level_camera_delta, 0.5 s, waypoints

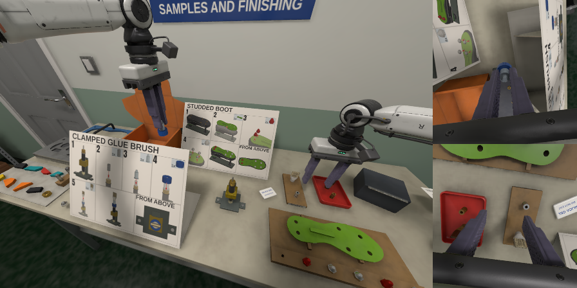R 354 410 331, 0 100 0, -97 0 24, 62. L -176 216 406, 0 100 0, -28 0 -96, 17. Base. Camera 511, 0 60 80, 100 0 0

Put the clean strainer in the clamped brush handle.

R453496499500500501514 L500500500500500500484 B500500500
